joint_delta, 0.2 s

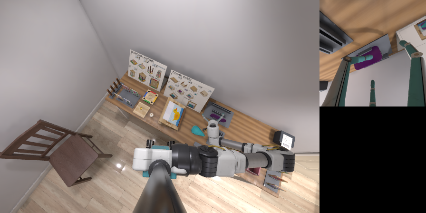R joints 29 85 -96 125 -12 -61 90, 371 -472 100, 53 -34 -78, 85 16 50, 123, tips 0 -6 200, 86 49 198, -86 49 198. Torso joints 535. Base. Camera 28 -8 1234, 36 3 -93, 6 -100 -1

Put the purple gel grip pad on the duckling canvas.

R456527488457391561781501t500500500i500500500m500500500 B500500500
